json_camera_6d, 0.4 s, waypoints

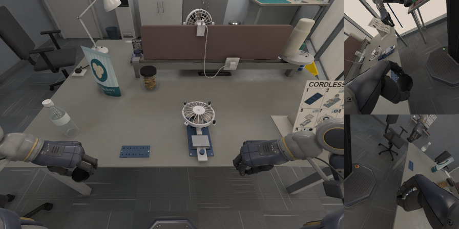R 230 178 466, 0 67 74, -99 -13 11, 4, tips 15 35 125, 23 54 125, 6 54 125, -10 43 56, -22 42 51. L -288 180 465, 0 67 75, -98 13 -12, 49, tips 15 -14 124, 23 -79 126, 7 -79 126, -10 -43 56, -22 -41 51. Base. Head 0 48. Camera 619, 0 -67 -74
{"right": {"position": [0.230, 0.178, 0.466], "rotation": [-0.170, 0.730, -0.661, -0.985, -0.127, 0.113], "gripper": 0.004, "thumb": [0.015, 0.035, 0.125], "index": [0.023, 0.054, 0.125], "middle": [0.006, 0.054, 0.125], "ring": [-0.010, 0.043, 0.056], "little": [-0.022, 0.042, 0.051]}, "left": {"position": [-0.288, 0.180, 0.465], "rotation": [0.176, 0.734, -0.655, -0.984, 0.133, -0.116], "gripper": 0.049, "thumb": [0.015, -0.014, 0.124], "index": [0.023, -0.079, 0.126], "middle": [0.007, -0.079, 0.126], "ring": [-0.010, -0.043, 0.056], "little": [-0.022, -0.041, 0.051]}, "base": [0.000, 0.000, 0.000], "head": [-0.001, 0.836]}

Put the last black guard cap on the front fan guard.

{"right": {"position": [0.230, 0.178, 0.465], "rotation": [-0.170, 0.731, -0.661, -0.985, -0.127, 0.114], "gripper": 0.000, "thumb": [0.016, 0.043, 0.123], "index": [0.022, 0.049, 0.124], "middle": [0.006, 0.052, 0.124], "ring": [-0.010, 0.043, 0.056], "little": [-0.021, 0.042, 0.051]}, "left": {"position": [-0.288, 0.180, 0.465], "rotation": [0.176, 0.735, -0.655, -0.984, 0.134, -0.115], "gripper": 0.034, "thumb": [0.015, -0.029, 0.122], "index": [0.022, -0.071, 0.124], "middle": [0.007, -0.072, 0.124], "ring": [-0.010, -0.043, 0.056], "little": [-0.021, -0.041, 0.052]}, "base": [0.044, -0.037, 0.002], "head": [-0.003, 0.836]}
